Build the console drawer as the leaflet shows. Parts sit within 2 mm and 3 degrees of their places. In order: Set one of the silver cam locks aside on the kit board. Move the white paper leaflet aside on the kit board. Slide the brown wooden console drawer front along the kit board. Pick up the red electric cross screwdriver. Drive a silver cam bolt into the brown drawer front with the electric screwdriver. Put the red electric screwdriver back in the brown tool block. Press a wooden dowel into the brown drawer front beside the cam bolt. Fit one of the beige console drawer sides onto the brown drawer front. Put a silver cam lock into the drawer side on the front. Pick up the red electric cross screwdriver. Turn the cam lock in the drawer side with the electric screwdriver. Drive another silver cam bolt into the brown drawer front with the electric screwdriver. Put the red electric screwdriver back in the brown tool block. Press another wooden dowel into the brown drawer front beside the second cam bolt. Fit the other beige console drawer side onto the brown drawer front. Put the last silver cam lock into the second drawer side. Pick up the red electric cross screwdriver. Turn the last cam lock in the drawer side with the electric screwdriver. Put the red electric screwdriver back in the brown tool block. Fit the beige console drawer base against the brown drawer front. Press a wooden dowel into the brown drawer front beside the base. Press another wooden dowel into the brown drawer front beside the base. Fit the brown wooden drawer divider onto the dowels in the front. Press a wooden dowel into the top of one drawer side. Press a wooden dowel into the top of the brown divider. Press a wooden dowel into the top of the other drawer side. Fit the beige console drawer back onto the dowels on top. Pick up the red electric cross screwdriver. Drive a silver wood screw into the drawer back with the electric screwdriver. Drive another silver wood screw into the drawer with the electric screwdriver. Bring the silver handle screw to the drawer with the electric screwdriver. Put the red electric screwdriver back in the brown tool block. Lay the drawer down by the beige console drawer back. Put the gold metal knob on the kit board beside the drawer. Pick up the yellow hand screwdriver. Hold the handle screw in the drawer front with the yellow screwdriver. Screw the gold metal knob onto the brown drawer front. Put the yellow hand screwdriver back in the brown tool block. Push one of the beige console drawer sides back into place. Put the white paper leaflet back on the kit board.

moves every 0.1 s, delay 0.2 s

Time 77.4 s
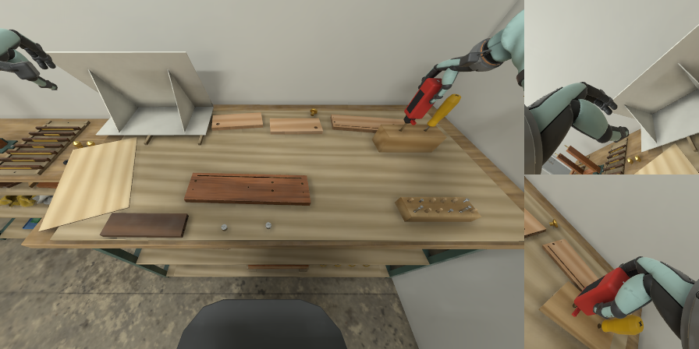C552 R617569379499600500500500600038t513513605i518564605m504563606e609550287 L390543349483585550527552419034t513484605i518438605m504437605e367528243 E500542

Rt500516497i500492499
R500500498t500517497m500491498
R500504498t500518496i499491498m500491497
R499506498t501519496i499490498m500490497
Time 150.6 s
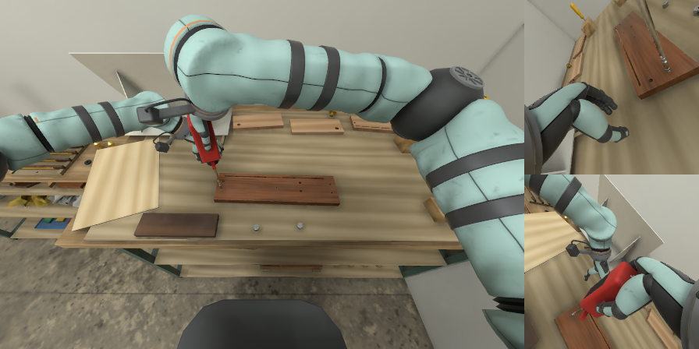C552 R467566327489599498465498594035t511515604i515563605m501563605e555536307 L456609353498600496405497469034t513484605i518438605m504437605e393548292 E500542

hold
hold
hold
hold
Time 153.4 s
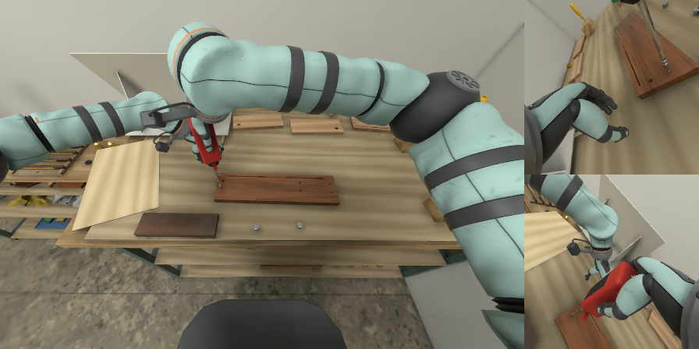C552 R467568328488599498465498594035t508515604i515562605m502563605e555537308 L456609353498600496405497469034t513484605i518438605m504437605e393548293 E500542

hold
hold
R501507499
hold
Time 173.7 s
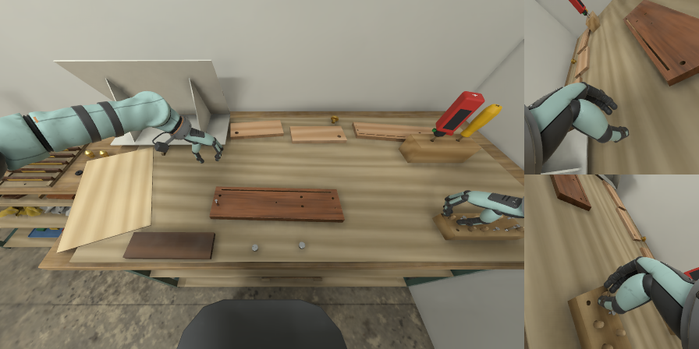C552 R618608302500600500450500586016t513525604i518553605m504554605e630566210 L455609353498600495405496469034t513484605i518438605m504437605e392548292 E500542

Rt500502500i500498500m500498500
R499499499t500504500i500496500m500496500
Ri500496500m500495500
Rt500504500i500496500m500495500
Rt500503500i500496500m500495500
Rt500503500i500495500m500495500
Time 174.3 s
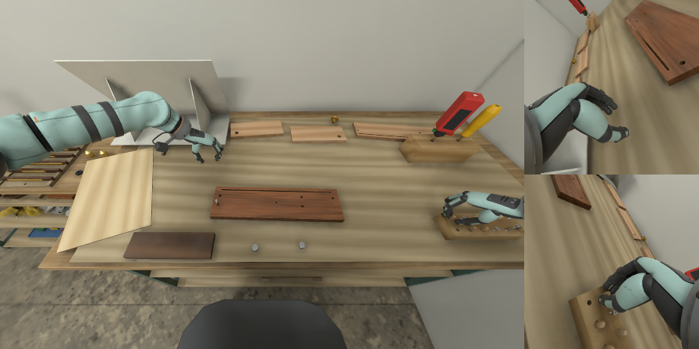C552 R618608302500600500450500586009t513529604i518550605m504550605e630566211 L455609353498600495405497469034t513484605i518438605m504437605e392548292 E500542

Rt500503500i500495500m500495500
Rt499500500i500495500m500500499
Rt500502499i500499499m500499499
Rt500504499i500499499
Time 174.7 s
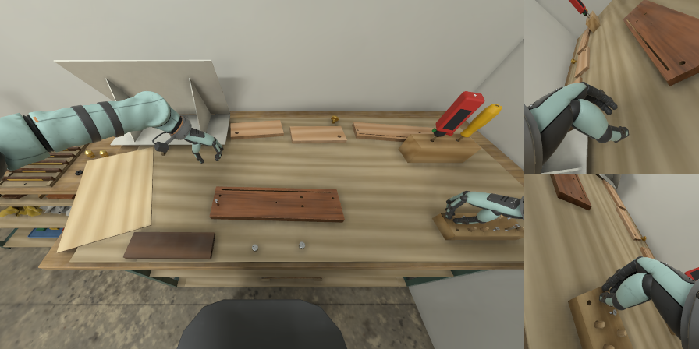C552 R618608302500600500450500586002t513531604i518545605m503545606e630566211 L455609353498600495405497469034t513484605i518438605m504437605e392548292 E500542

Rm500497500
hold
Rm500497499
Ri500498499
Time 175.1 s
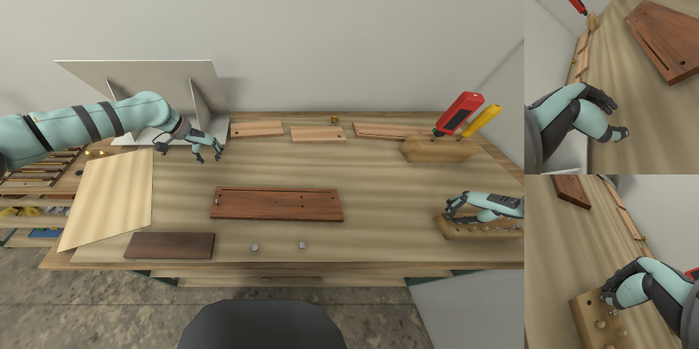C552 R618608302500600500450500586000t513532604i518544605m503546606e630566211 L455609353498600495405497469034t513484605i518438605m504437605e392548292 E500542

Rm500497498
hold
Ri499500500
R500498499
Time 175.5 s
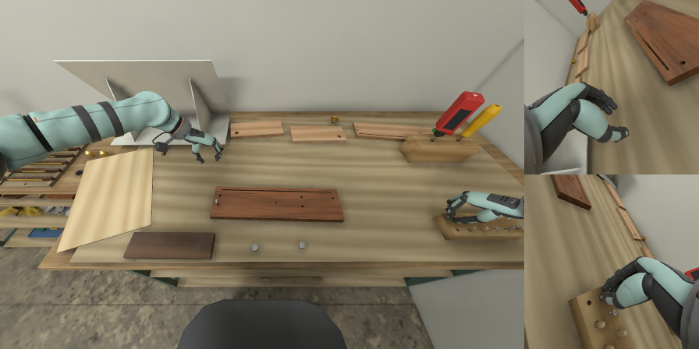C552 R618608302500600500450500586000t513532604i518543604m503545605e630566211 L455609353498600495405497469034t513484605i518438605m504437605e392548292 E500542

hold
hold
R499488499 L494498489503498501500
R499478499 L488498479506496502500
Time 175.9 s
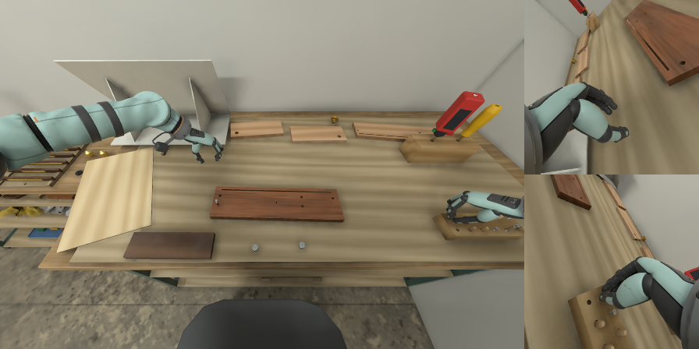C552 R618608302500600500450500586000t513532604i517543604m503545605e630566211 L455609353498600495405497469034t513484605i518438605m504437605e392548292 E500542

R496470500499501501500 L484498472508495502500
R492469503498503503500 L484498470508495502500
R484482509497505508500t499504499 L487498475506496501500
R475498515495507512500 L492499482504498501500
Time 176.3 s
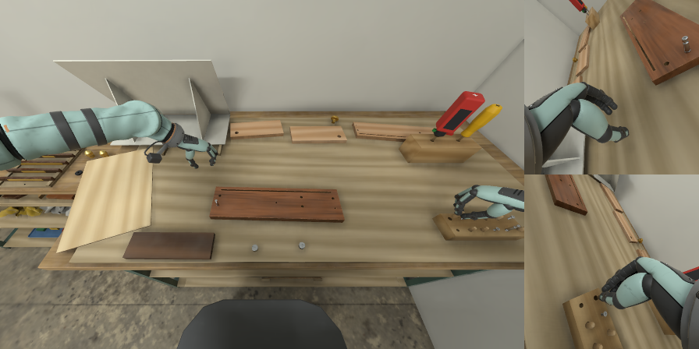C552 R618601303499600499450500587000t513532604i517543604m503545605e631562211 L451609346495600503407497464034t513484605i518438605m504437605e385544285 E500542

R466508520494507512500 L496499491502499501500
R459511523495505511500
R455511522495502510500
R454509521496500509500
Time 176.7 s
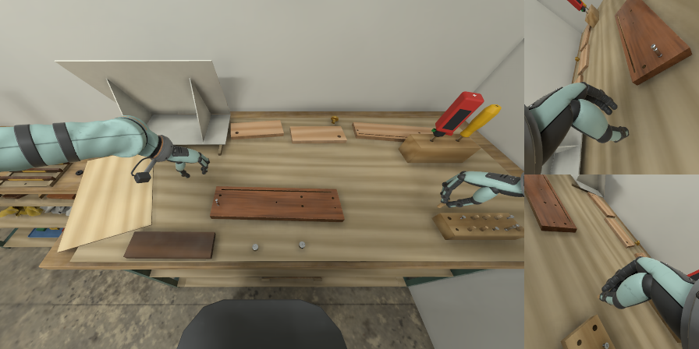C552 R607598309484599493458500591000t513533604i517544605m503545605e633556219 L447609339493599511408498460034t513484605i518438605m504437605e379541278 E500542

R454507519497499507500 L499499498
R454505517498499505500
R452503517498498504500
R450501516498496504500
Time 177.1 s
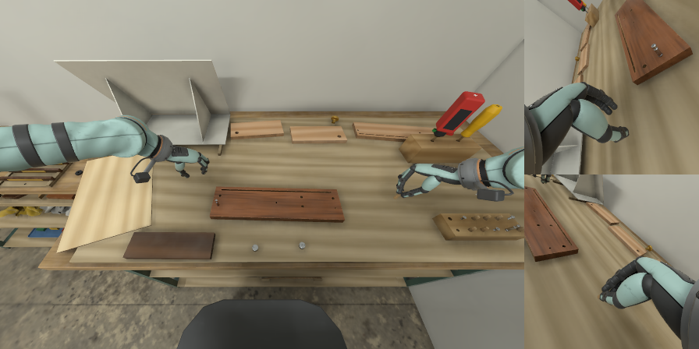C552 R585603319471595485459502591000t513533604i517544605m503545605e633550239 L447609338493599510408498460034t513484605i518438605m504437605e379541278 E500542

R449499516499495503500
R448498514499495502500
R448496512500495501500
R448495510501495500500
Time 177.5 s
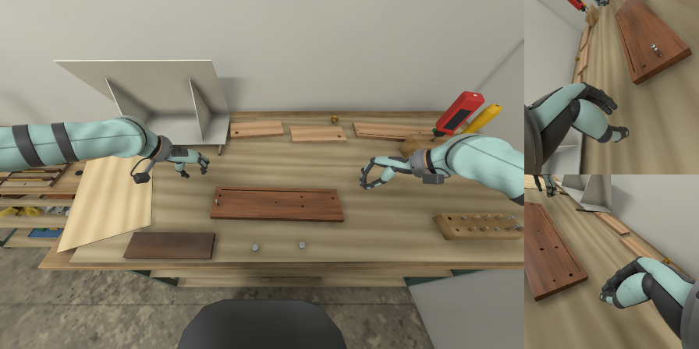C552 R566604326468593481455503589000t513533604i517544605m503545605e630560251 L447609338493599510408498460034t513484605i518438605m504437605e379541278 E500542

R448494508501495499500
R449492507501494499500
R449491505502494499500
R448491503502494498500e468510537
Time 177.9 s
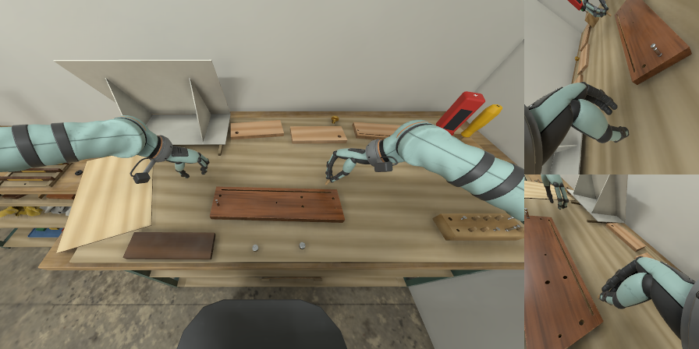C552 R543603331470593478448503585000t513533604i517544605m503545605e621569268 L447609338493599510408498460034t513484605i518438605m504437605e379541278 E500542

R448491500503494497500e465507536
R448490498504494497500e463503533
R449490496505494496500e462500531
R449492493506494496500
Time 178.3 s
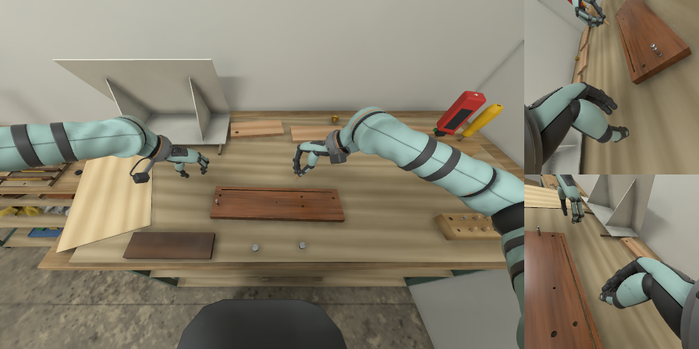C552 R518599332476595478439503579000t513533604i517544605m503545605e603572288 L447609338493599510408498460034t513484605i518438605m504437605e379540277 E500542

R449494491507494495500
R449495488507493495500
R450497485509493494500
R451499483510494494500
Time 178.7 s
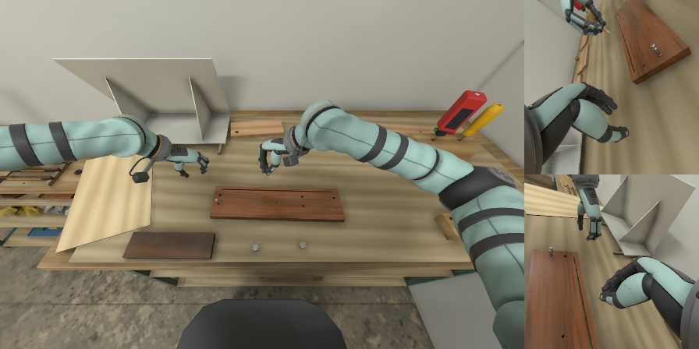C552 R498596330484597484433501574000t513533604i517544605m503545605e590570298 L447609338493599510408498460034t513484605i518438605m504437605e379540277 E500542

R452499482510494494500
R456501483510494495500
R470508488507496497500
R486514493503498498500
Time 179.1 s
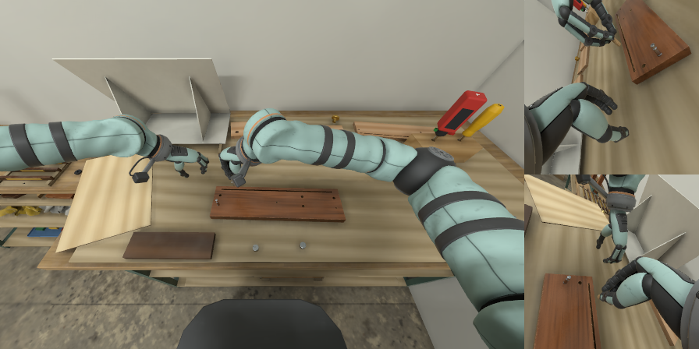C552 R476597324495600497426499567000t513533604i517544605m503545605e569567305 L447609338493599510408498460034t513484605i518438605m504437605e379540277 E500542

R496509497
R501502498
R502499499
hold
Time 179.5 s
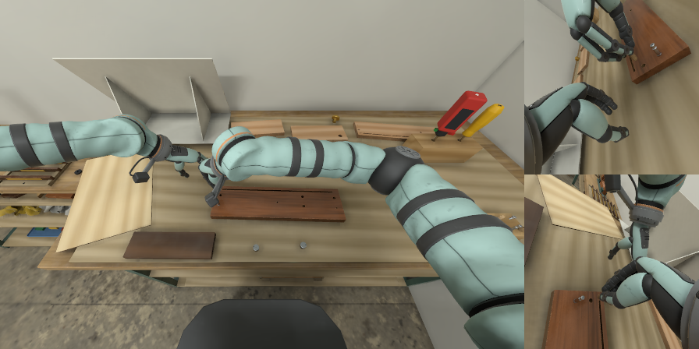C552 R467601321499600503423498564000t513533604i517544605m503545605e560569306 L448609338493599510408498460034t513484605i518438605m504437605e379540277 E500542

hold
hold
L502498499
R503499499 L503498500
hold
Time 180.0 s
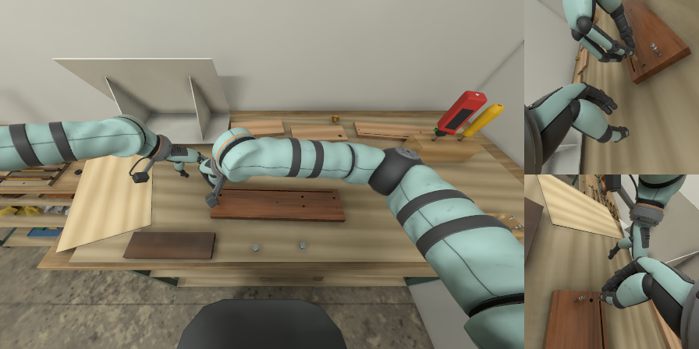C552 R467601321499600503423497564000t513533604i517544605m503545605e560569306 L448609338493599510408498460034t513484605i518438605m504437605e379540277 E500542

R501498499
hold
hold
R501504499
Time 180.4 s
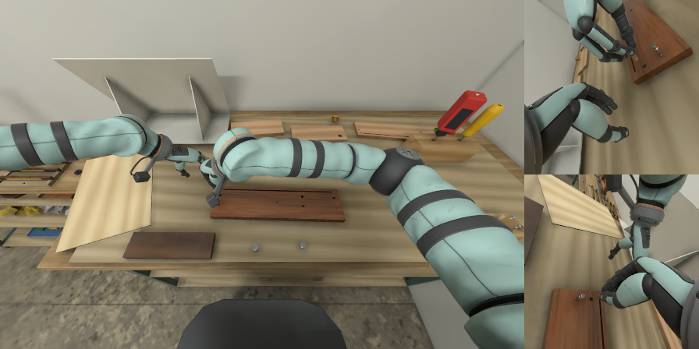C552 R468601321499600503423497564000t513533604i517544605m503545605e560569306 L448609338493599510408498460034t513484605i518438605m504437605e380541278 E500542

R501509499
R501509498
R500507498
R500506499
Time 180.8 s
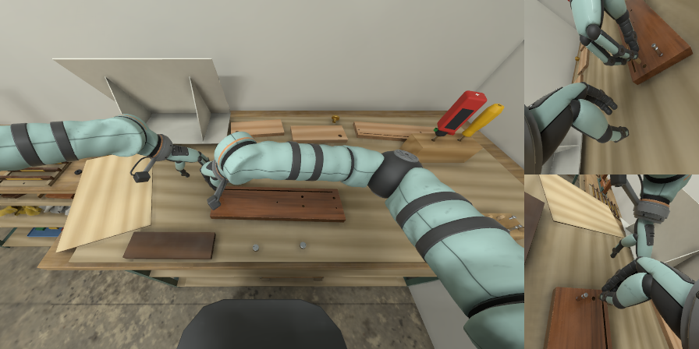C552 R468605321499600503423497564000t513533604i517544605m503545605e560571305 L448609338493599510408498460034t513484605i518438605m504437605e380540278 E500542

R501504499
R501502499501500500500
R501501499
hold
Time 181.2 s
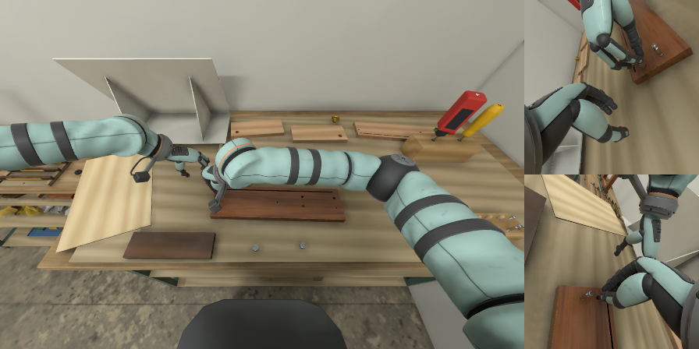C552 R468607321499600503423497564000t513533604i517544605m503545605e560572305 L448609338493599510408498460034t513484605i518438605m504437605e380541278 E500542

R501500499
R501501499
hold
R501500499
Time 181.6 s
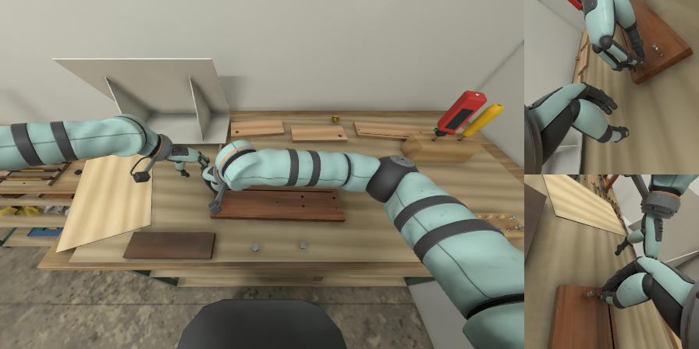C552 R467608321499600503423497564000t513533604i517544605m503545605e560573304 L448608338493599510408498460034t513484605i518438605m504437605e380541278 E500542

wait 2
Rt498502499
Rt499501500m500499500
Rt500499500i500501500m500501500
Rt500499500i500502500m500502500
Rt500498500i500503500m500502500
Rt500497500i500503500m500503500
Rt500494500i500507500m500507500
Ri500507501
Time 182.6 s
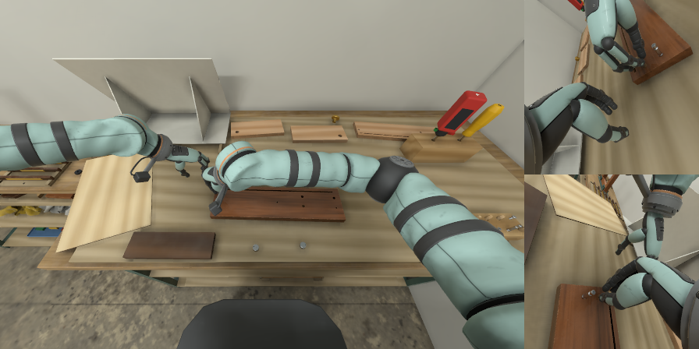C552 R467608321499600503423497564003t513531604i517546604m503547605e560573304 L448609338493599510408498460034t513484605i518438605m504437605e380541278 E500542

hold
Ri500503501m501502500
hold
hold
R501492499
